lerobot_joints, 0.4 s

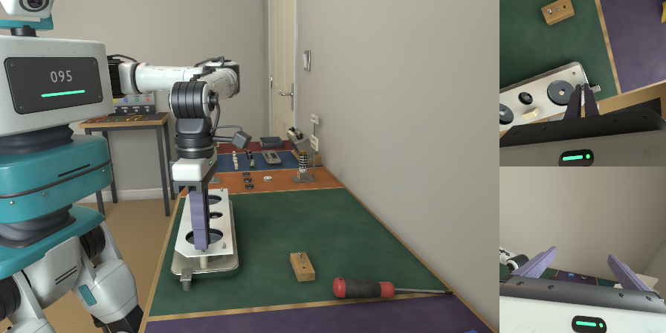R joints 40 53 26 139 -103 83 17, 428 -273 496, 91 41 -7, 42 -90 11, 128. L joints 89 11 -94 89 89 -86 -87, 440 -8 78, 0 -1 -100, 26 -96 1, 8. Torso joints 339. Base. Camera 737 -504 395, -35 89 -29, 93 36 -3
{"right_j1.pos": 39.9, "right_j2.pos": 53.0, "right_j3.pos": 26.3, "right_j4.pos": 139.2, "right_j5.pos": -102.9, "right_j6.pos": 82.9, "right_j7.pos": 16.7, "right_grip.pos": 100, "left_j1.pos": 89.1, "left_j2.pos": 11.3, "left_j3.pos": -93.6, "left_j4.pos": 89.2, "left_j5.pos": 89.2, "left_j6.pos": -85.8, "left_j7.pos": -86.8, "left_grip.pos": 6, "t1.pos": 339.0, "forward.pos": 0.0, "left.pos": 0.0, "turn_left.pos": 0.0}

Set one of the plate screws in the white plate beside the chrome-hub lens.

{"right_j1.pos": 39.9, "right_j2.pos": 53.1, "right_j3.pos": 26.3, "right_j4.pos": 139.2, "right_j5.pos": -102.9, "right_j6.pos": 82.9, "right_j7.pos": 16.7, "right_grip.pos": 100, "left_j1.pos": 88.8, "left_j2.pos": 11.1, "left_j3.pos": -93.9, "left_j4.pos": 88.8, "left_j5.pos": 89.1, "left_j6.pos": -86.0, "left_j7.pos": -87.0, "left_grip.pos": 0, "t1.pos": 339.0, "forward.pos": -0.1, "left.pos": 0.0, "turn_left.pos": 0.0}
